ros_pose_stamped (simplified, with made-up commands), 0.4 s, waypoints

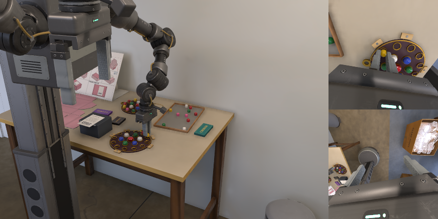R 414 -480 591, 0 0 -100, 0 -100 0, 110. L 214 328 37, 0 0 -100, -27 -96 0, 16. Base. Camera 687 -928 779, -27 87 -42, 96 30 0
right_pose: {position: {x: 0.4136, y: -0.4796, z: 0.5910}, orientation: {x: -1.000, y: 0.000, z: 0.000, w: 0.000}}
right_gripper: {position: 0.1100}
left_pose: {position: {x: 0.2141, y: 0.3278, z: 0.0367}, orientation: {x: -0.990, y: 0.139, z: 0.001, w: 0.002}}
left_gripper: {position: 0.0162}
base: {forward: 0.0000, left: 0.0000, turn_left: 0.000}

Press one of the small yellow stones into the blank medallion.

right_pose: {position: {x: 0.4135, y: -0.4791, z: 0.5913}, orientation: {x: -1.000, y: 0.000, z: 0.000, w: 0.000}}
left_pose: {position: {x: 0.2142, y: 0.3276, z: 0.0188}, orientation: {x: -0.990, y: 0.138, z: 0.000, w: 0.001}}
left_gripper: {position: 0.0002}
